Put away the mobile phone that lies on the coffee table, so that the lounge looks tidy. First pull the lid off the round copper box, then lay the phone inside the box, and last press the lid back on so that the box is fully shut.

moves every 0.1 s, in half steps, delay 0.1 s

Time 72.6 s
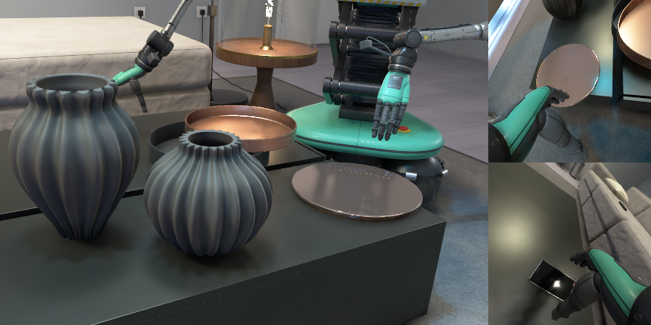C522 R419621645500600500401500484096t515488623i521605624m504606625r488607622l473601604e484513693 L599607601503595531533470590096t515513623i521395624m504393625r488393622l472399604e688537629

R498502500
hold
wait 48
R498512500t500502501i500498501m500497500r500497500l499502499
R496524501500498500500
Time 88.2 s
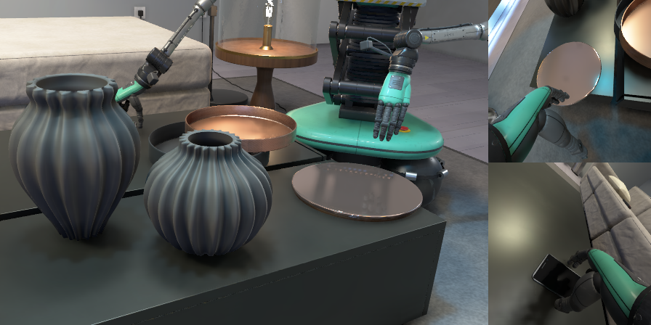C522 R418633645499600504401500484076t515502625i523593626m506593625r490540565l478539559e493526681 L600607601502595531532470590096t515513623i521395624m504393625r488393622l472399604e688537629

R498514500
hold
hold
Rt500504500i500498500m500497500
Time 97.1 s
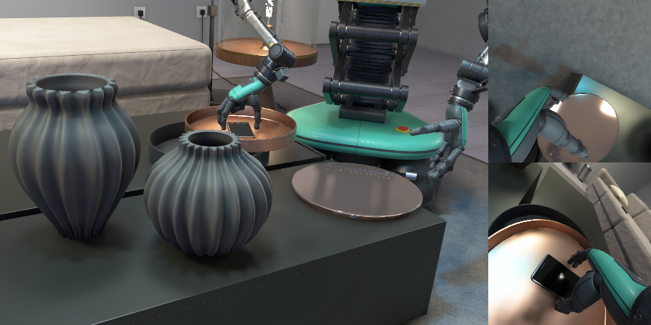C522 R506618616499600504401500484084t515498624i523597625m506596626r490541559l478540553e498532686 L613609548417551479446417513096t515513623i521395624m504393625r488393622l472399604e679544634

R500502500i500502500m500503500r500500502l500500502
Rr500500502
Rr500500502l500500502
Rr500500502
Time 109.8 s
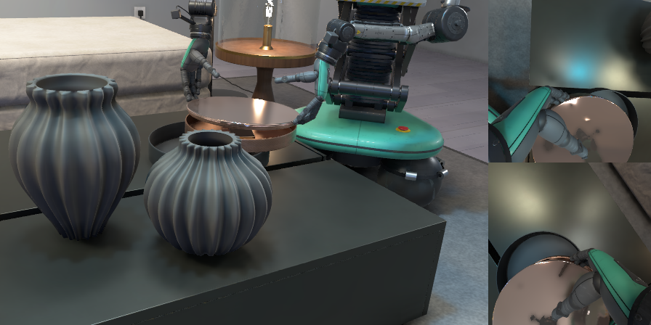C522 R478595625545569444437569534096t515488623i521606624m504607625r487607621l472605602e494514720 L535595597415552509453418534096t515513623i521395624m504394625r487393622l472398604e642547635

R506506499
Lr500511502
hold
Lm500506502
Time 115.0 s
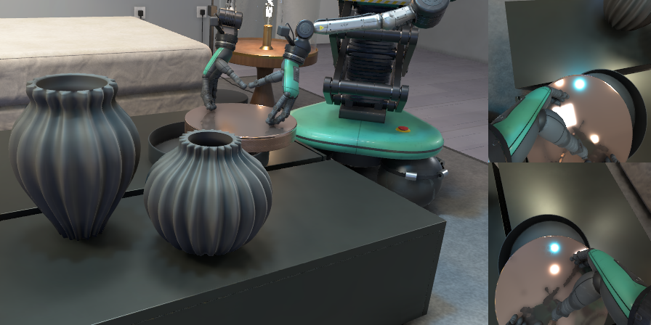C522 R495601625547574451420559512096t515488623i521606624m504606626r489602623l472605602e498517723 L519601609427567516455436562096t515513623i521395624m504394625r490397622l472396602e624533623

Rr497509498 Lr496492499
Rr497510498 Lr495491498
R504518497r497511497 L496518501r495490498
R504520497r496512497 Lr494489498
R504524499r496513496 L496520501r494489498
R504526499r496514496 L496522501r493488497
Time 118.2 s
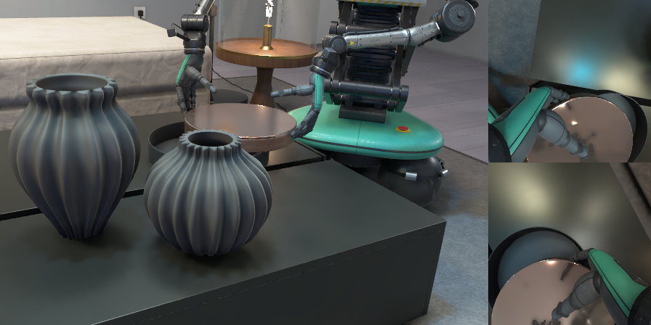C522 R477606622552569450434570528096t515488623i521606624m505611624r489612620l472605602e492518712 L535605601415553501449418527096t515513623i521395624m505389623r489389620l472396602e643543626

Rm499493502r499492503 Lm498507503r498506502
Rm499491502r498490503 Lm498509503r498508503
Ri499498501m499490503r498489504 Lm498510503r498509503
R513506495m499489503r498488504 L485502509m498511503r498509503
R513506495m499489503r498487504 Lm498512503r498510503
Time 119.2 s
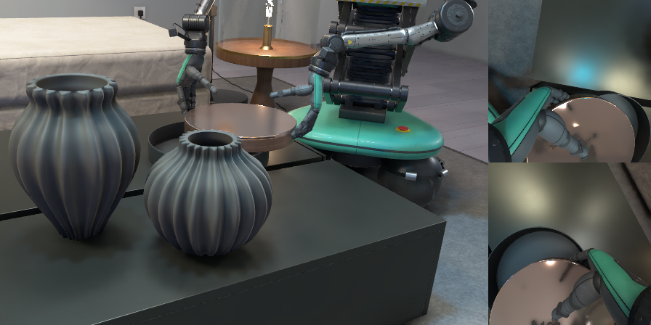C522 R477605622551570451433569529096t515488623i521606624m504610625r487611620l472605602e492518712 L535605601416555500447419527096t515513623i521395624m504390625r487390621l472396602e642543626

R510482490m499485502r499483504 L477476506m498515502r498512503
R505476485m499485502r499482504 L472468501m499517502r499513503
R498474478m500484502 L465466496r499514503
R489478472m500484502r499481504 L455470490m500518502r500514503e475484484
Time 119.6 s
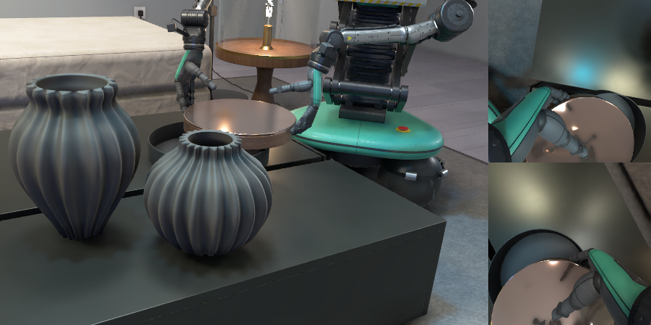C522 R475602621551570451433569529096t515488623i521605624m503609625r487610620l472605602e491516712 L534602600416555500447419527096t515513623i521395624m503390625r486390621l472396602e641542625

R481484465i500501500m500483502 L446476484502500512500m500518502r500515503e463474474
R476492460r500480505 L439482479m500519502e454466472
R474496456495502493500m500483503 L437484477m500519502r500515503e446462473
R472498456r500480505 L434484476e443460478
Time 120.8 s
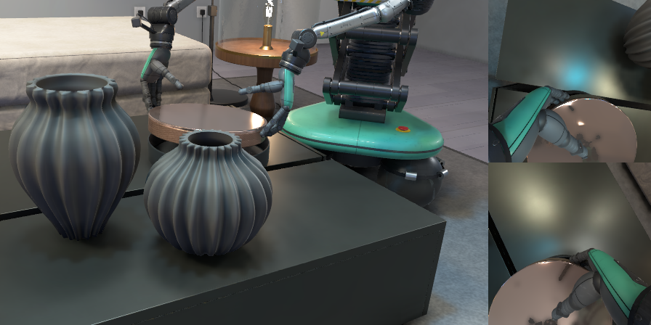C522 R454599604550569447431569524096t515488623i521605625m504606626r487607622l472605602e490522694 L514600582415553497449420532096t515513623i521395624m504392625r488393621l472396602e615524619

Rm500484501r499480503 L474488515
hold
Lm500521502
R518502488495502493500
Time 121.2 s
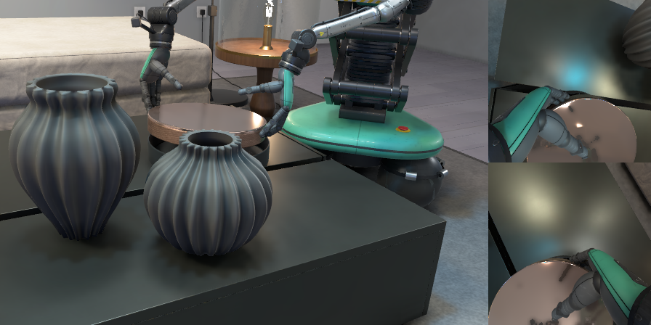C522 R454599604550569447431568524096t515488623i521605625m504605625r487606622l472605602e490522693 L514600582415553497449420533096t515513623i521395624m504393625r487394622l472396602e615524619

Lr499514503
R519500490m499486501
R519500490
Rr500482503
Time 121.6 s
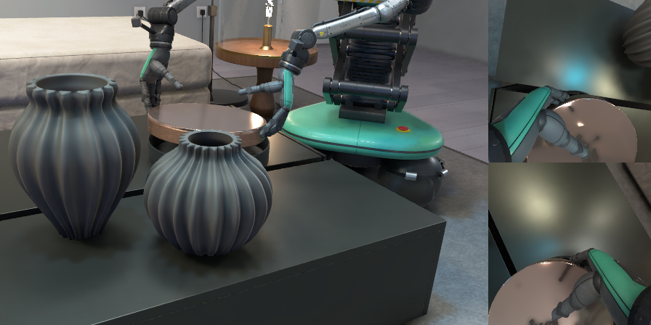C522 R454599604549569447431568524096t515488623i521605625m504605625r487606622l472605602e490522694 L514600582415553497449420533096t515513623i521395624m504393625r488394622l472396602e615524619

Rm500487501r500482503
Lm499522501
hold
Lr499513503
hold
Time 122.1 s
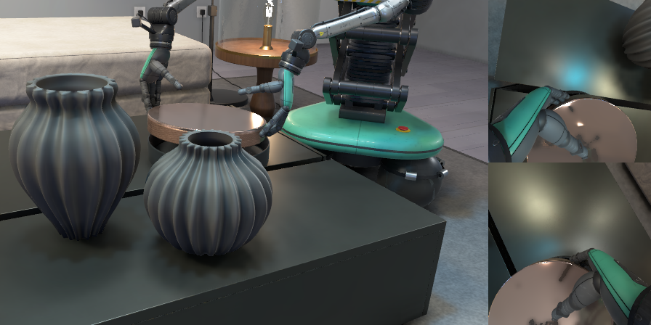C522 R454599604549569447431568524096t515488623i521605625m504606625r487606621l472605602e490522694 L514600582415553497449420533096t515513623i521395624m504393625r487394622l472396602e615524619

Rm500487502 Lm499521502
hold
Rm500488502r500482503
hold
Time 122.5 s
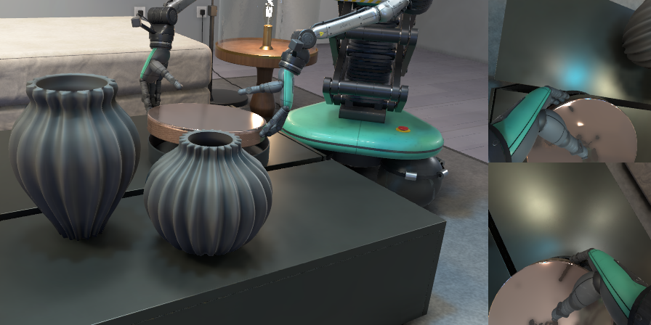C522 R454599604549569447431568524096t515488623i521605625m504606625r488607621l472605602e490522694 L514600582415553497449420533096t515513623i521395624m504393625r487394622l472396602e615524619

Rr499482504
Lr499512503
R519502490495502493500 L474490515502500512500m500522502
R519504492493502493500 L475494517498500513500r500512503
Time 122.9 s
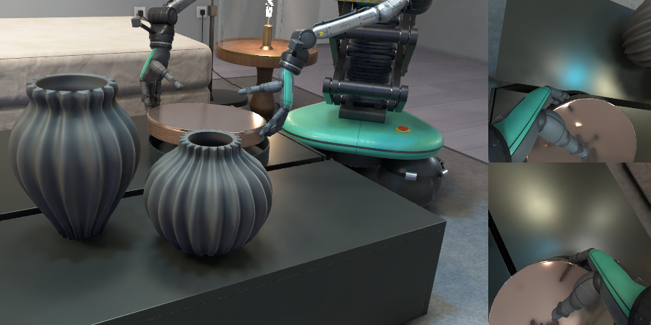C522 R454599604549569447431568524096t515488623i521605625m504607625r488608621l472605602e490522694 L514600582415553497449420533096t515513623i521395624m504393625r487394622l472396602e614524619

R519510494487502496500 L477500518495500515500
R520516498481502497500m499486501r499480504 L477506520489502518500
R522520500480502500500 L480510522487502519500m499522501
R522520498480502500500 L480512524487502517500
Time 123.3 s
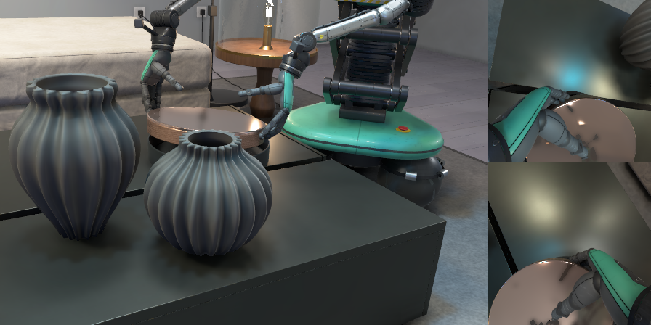C522 R454601605548566442430568520096t515488623i521605625m504607625r487608621l472605602e491523696 L514602582414550494451421538096t515513623i521395624m504393625r488393622l472396602e616526620

R520518496481500497500r500480503 L478508522489502516500
R517516495485500497500 L475504521493502516500
R517514495 L475500519
R519510492493502493500m500487502 L475500519500502512500r499511502
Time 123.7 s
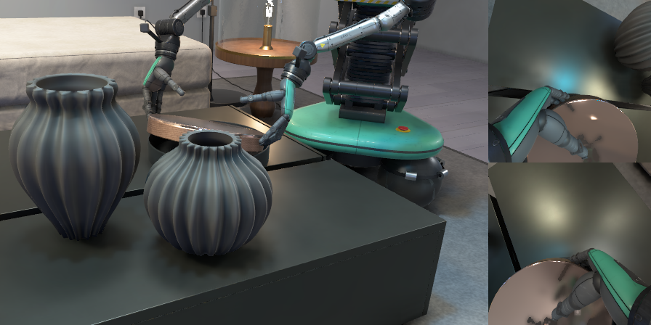C522 R455604606546562436427567512096t515488623i521605625m503606625r487607622l472605602e494525700 L514606583412546489454424546096t515513623i521395624m504394625r488394622l472396602e617529622

R519510490m501487502 L475498517
R519510490495500493500 L475498517
R519508490 L476498515
R519506490m500487502 L476498515502502512500r499509502
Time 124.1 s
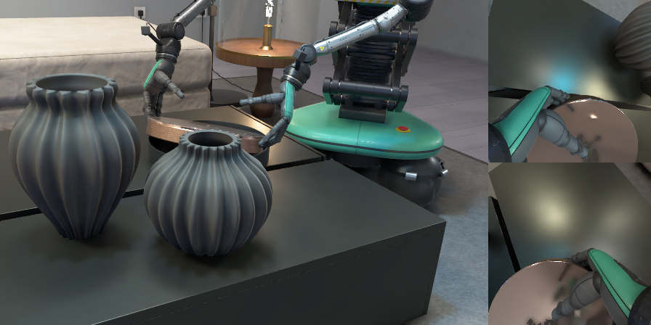C522 R455606606545561435426566511096t515488623i521605625m504606625r487607621l472605602e495526700 L514607584412545488455424547096t515513623i521395624m504395625r487395622l472396602e615529625

R521506490495502493500 Lm499519502r499508502
Lm499518502r499507502
L474494515m499517502r499506501
Lm499516502r499505501
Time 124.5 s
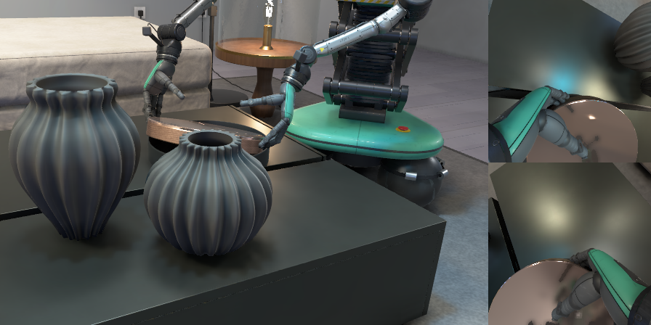C522 R455607606544561434426566511096t515488623i521605625m504606625r488607621l472605602e495527700 L514608584412545487455424547096t515513623i521395624m504397625r487397622l472396602e615530625

Lr499504501
R518504488 L476494513m498515502
R516504489 L478494512r499503501
R513504492 L481496510m498515502
R509504492496500491500m499488502r499481504 L487496508m498514502r499503501
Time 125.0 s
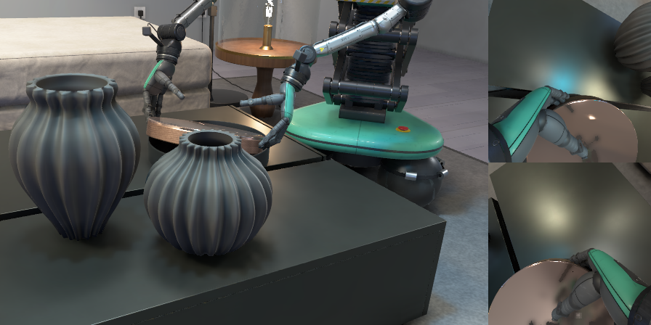C522 R454607606544561434426566512096t515488623i521605625m504606625r488606621l472605602e495527700 L514608584412545487455424547096t515513623i521395624m504396626r488396622l472396602e615530625

R507504495 L491496506r499502501
R503502495 L493498505
R502502498m500492501r500485503 L496498503m499512502r499501501
R500502498m500494500 L498498502
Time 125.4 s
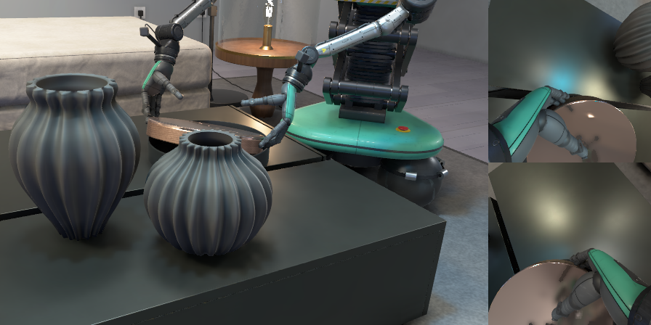C522 R453607607545560434427567511096t515488623i521605625m503602626r487602623l472605602e495527700 L515608584411543488456423547096t515513623i521395624m504397626r487396623l472396602e617531625

R498500498m500496500r500489502 L502500500m499510501r500499500
R496500499m500498500r500491501 L504500499m500508500r500498499
R494500499m500501500r501493501 L504500499m500506500r501497499
R494500501m501503500r501495500 L504502499m500502500r501498499
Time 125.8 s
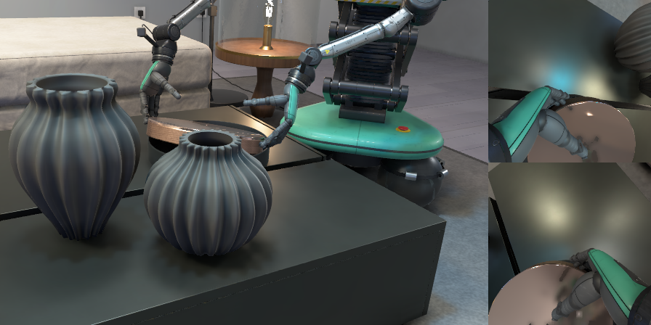C522 R452607607546559434428568511096t515488623i521605625m503598626r487599624l472605602e495527699 L516607584410542489458422547096t515513623i521395624m503401627r487395623l472396602e620532623

Rm501507499r501498500 L502502498m500499500
Rm500506499r500501500 L502502498m500497499
Rm500505499r500504499 Lm501492499
Rr500505499 Lm501492499
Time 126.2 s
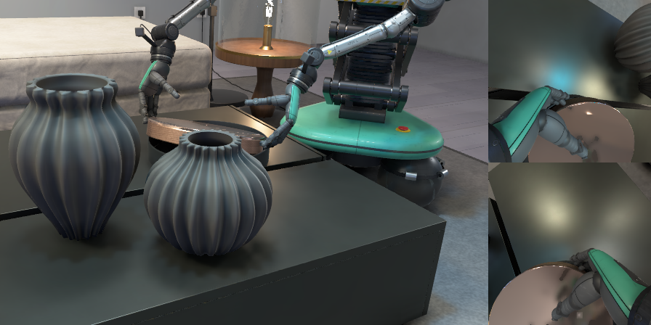C522 R451607607546558433428569510096t515488623i521605625m504604626r488597624l472605602e495527698 L517607583409541489459422546096t515513623i521395624m503402627r488394622l472396602e621532623

Rr500507498 Lm501494499
R496500501r500506499 L500502500
R494500503r500504499 L504502497
R489496506 L509496496
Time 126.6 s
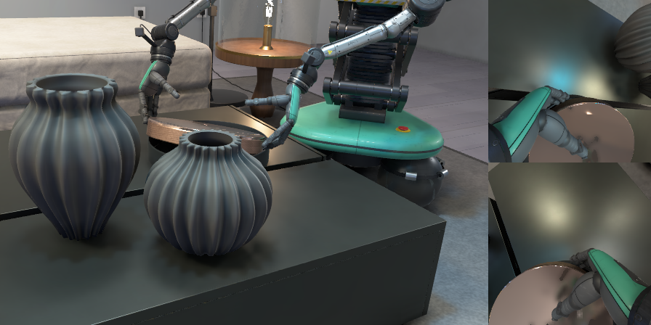C522 R451607607547558433429569511096t515488623i521605625m504607625r487605622l472605602e495527698 L517607583409541489459421546096t515513623i521395624m504394626r488394622l472396602e622533623

R487488508r500501500 L516490497
R484474513r500501500 L518476501
R487460519e480464532 L519460505
R489448527 L522446510e558512483
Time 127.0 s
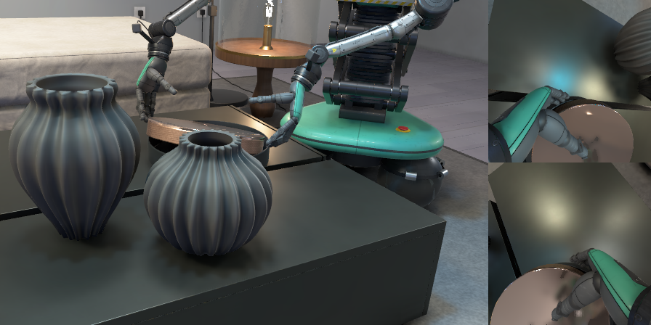C522 R449604609546558433428569511096t515488623i521605625m504607625r487607622l472605602e494526700 L520605583409541489459421546096t515513623i521395624m504394625r488394622l472396602e627534620

R488438535 L526440520e560520497
R488434543 L529436527e559528511
R486432547 L532434531e555532524
R485432552 L534434532e549532534
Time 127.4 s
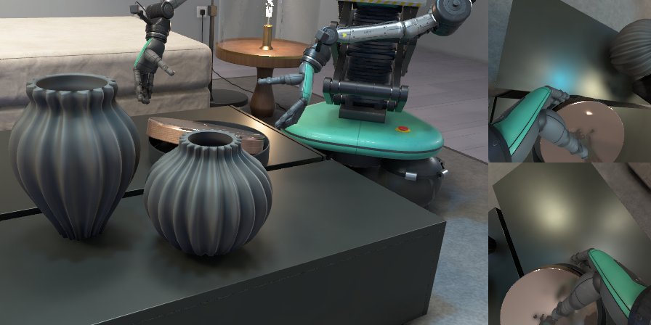C522 R446592616546559433428569511096t515488623i521605625m504607625r487607622l472605602e490516710 L525592587410541489459422546096t515513623i521395624m504394625r488394622l472396602e638538620

R484432554 L535434534e540532541
R486442547 L530442529e531524535
R490458536 L522458522e520514521
R494476521 L512476512
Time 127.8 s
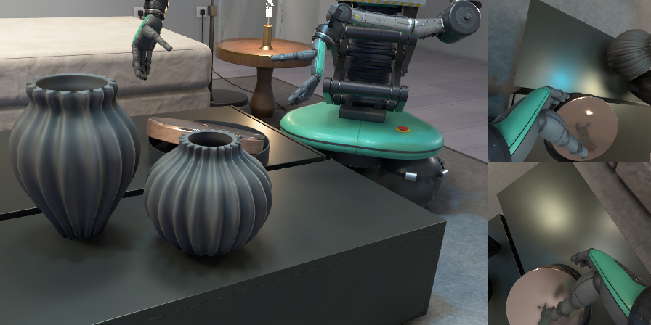C522 R444578626546559433428569511096t515488623i521605625m504607625r487607622l472605602e491509720 L532578594409541489459421546096t515513623i521395624m504394625r488394622l472396602e647544627

R496492509
R498500502 L498500502
hold
hold
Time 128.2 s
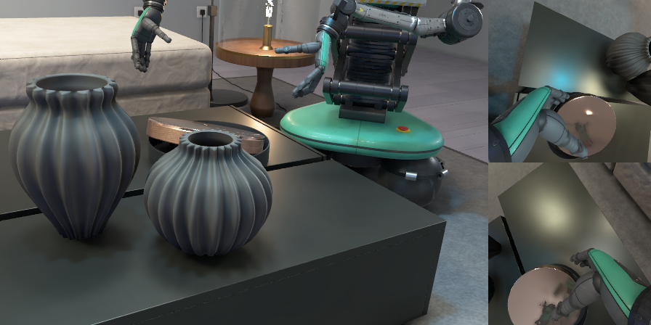C522 R443574629547558433429569511096t515488623i521605625m504607625r487607622l472605602e492509722 L534575595409541489459421546096t515513623i521395624m504394625r488394622l472396602e648545628

hold
hold
hold
hold
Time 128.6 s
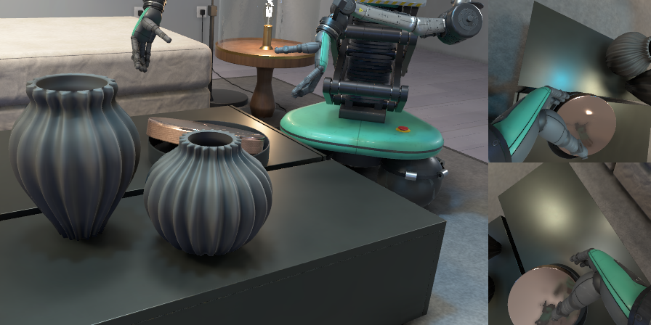C522 R443574629547558433429569511096t515488623i521605625m504607625r487607622l472605602e492509722 L534575595409541489459421546096t515513623i521395624m504394625r488394622l472396602e648545628

hold
hold
hold
hold
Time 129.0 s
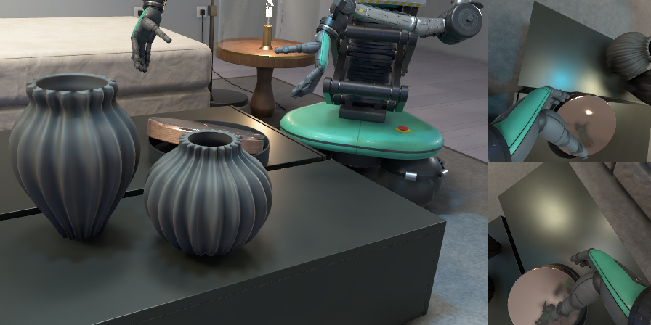C522 R443574629547558433429569511096t515488623i521605625m504607625r487607622l472605602e492509722 L534575595409541489459421546096t515513623i521395624m504394625r488394622l472396602e648545628

done
